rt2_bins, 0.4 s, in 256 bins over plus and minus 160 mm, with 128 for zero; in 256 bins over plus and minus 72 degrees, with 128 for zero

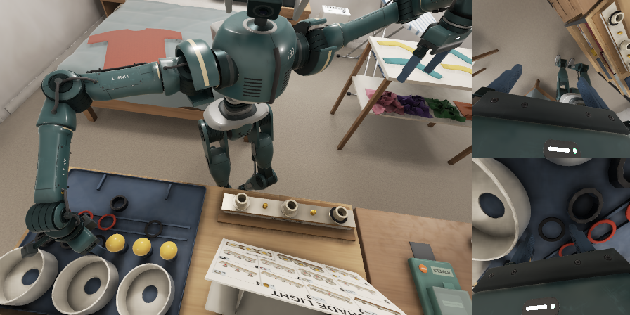R 277 -650 29, 0 0 -100, -90 -44 0, 69. L 351 332 401, 0 0 -100, 0 -100 0, 110. Base. Camera 609 -397 736, -50 31 -81, 45 89 7

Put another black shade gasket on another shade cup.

0 127 128 118 128 128 128 96 128 128 128 128 128 128 0 128 128 128
